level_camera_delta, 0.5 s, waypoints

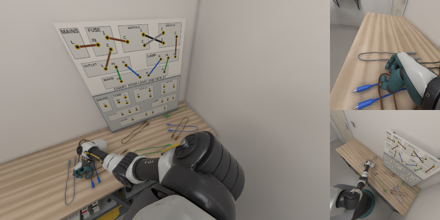R -477 743 207, 4 88 -47, -100 0 -8, 10, tips 18 29 107, 17 66 108, 6 43 73, -10 41 63, -21 39 59. Base. Head -60 43. Camera 750, 0 68 73, 100 0 0

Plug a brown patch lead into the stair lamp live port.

R500493499500500500501t500500500i500499500m500501501r500500502l500500500 B500500500
